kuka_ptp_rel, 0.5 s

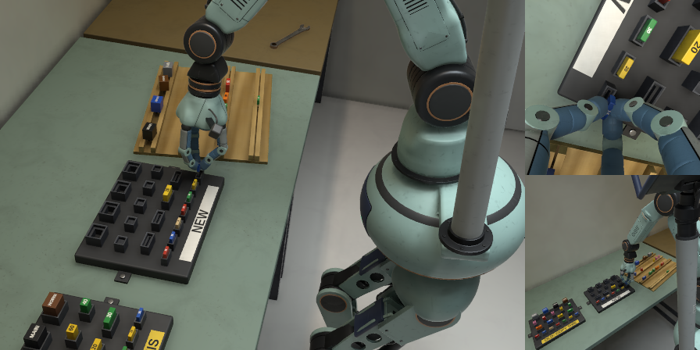R joints -9 18 119 16 32 -4, 403 111 67, 4 18 -98, 100 0 4, 0, tips 0 -12 146, 5 2 146, -5 3 146. Torso joints 273. Base. Camera 150 1034 864, 10 -75 -65, -98 -19 7

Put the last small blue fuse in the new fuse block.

PTP_REL {A1 0.53, A2 0.96, A3 0.25, A4 0.74, A5 -0.94, A6 -1.90}
GRIP(40.0)
